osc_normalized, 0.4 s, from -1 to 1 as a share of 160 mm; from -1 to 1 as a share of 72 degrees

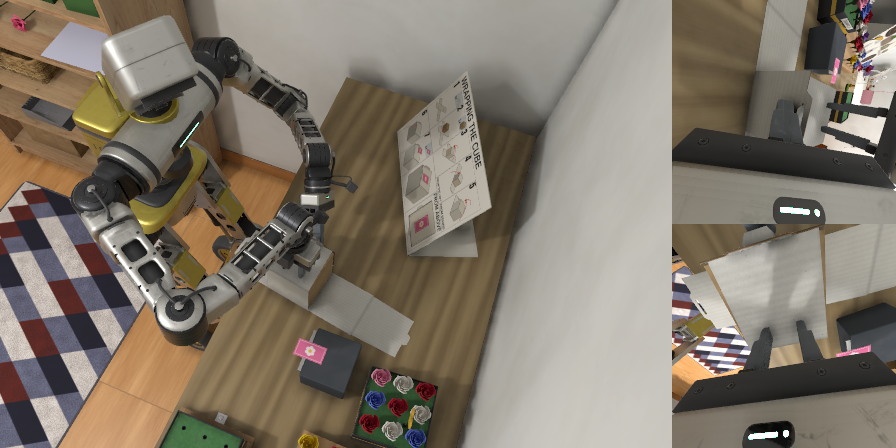R 400 -95 134, -1 -7 -100, 99 -12 0, 35. L 415 13 105, 35 -69 -64, -9 -70 71, 0. Base. Camera 662 -543 1290, -17 45 -88, 91 41 4

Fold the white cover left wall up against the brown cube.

[0.019, 0.208, 0.000, -0.004, 0.001, -0.044, 0.37, 0.067, 0.207, 0.004, 0.002, -0.002, -0.045, 1.00, 0.000, 0.000, 0.000]
